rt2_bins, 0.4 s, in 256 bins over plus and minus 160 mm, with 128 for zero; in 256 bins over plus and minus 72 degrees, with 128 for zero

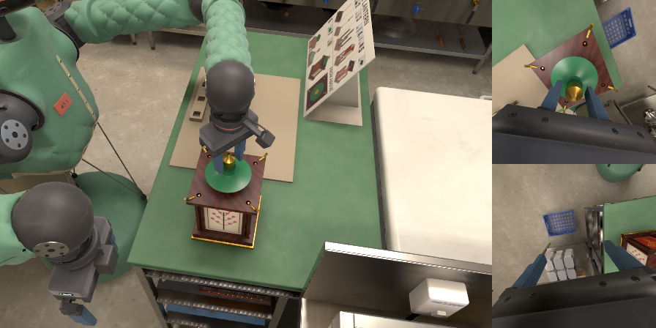R 492 -627 277, 0 0 -100, 0 100 0, 110. L 673 -337 248, 0 0 -100, -73 -69 0, 44. Base. Camera 718 -836 896, -1 61 -80, 100 7 4

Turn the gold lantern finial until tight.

0 128 128 128 128 128 128 0 128 128 137 128 128 128 61 128 128 128
